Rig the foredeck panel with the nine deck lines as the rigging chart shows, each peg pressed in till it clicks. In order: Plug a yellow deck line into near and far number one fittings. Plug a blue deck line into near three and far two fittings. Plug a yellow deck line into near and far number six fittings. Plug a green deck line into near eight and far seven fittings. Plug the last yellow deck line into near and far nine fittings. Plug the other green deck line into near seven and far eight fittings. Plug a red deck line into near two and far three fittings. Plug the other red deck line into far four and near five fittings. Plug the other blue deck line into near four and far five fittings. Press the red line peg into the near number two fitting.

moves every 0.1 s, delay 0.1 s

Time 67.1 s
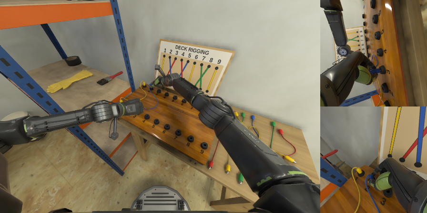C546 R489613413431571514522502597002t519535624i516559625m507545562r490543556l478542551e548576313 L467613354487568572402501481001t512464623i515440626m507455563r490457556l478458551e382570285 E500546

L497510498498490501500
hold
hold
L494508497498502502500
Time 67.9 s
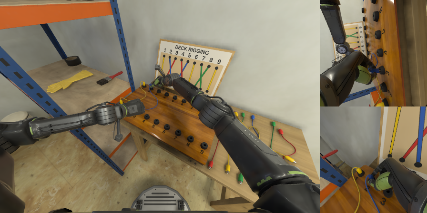C547 R488613413431571514522502598002t519535624i516559625m507545562r490543556l478542551e548576312 L467613353484568572403501477000t511461622i515438626m507455563r490457556l478458551e382572285 E500546

L492511497498514501500
L492511498498514501500e495480497
L492511498497513501500e498480500
L492510499497507502500e499489500
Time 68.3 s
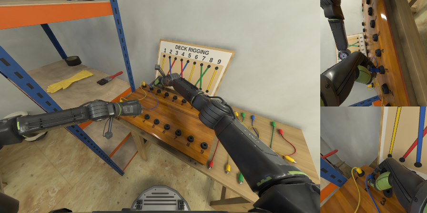C546 R489613413431571514522502597002t519535624i516559625m507545562r490543556l478542551e548577313 L467613353501567574400502499000t510460622i515436626m507455563r490457556l478458551e379565282 E500546

Le500495501
hold
hold
Rt504536482 L496504499
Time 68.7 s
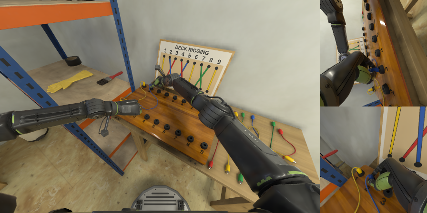C546 R489613413431571514522502597002t519535624i516559625m507545562r490543556l478542551e548577313 L466613354506568573400502506000t511458622i515435627m507455563r490457556l478458551e378561282 E500546

L497499499t506478489i506534485
L498499499498500502500t501492497i502512497
L498500499t498500500i499499500
Lt498502500i499497500
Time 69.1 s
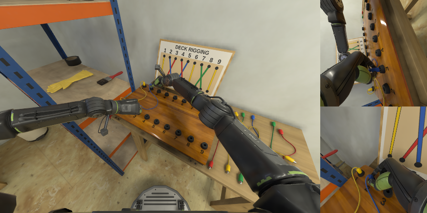C547 R489613413431571514522502597002t519535624i516558625m507545562r490543556l478542551e549576312 L466613353505569572400501506000t513460622i515435627m507455563r490457556l478458551e379560282 E500546

Lt499504499i500495499
Lt501510501i500498499m500501505r500502504l500502504
Lt503510502i501500499m500501506r500501503l500501503
Li500503499m500500506r500502506l501502506
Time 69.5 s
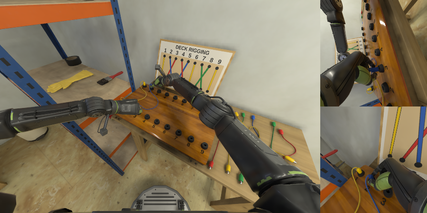C547 R489613413431571514522502597002t519535624i516558625m507545562r490543556l478542551e549576312 L466613353504570572400500506007t511465622i514430626m507456564r490457557l478459552e379560282 E500546

Lt502503501m499500504l501501504
L503497500i500503500m499499504r500500504l501501504
L504496500m500500502r500500502l500500502
L505496501m500500502r500500502l500500502
